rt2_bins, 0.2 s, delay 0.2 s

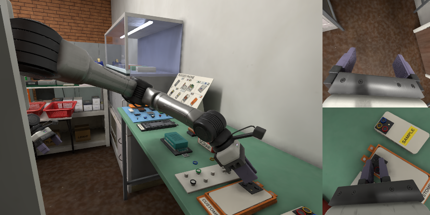R 166 -758 905, -17 -69 -71, -97 24 0, 17. L 435 157 728, 5 -62 -78, -99 -14 4, 94. Base. Camera -291 -581 1208, 95 17 -27, 19 -98 3

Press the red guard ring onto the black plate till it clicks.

0 128 128 126 128 128 128 220 128 128 128 128 128 128 0 128 128 128
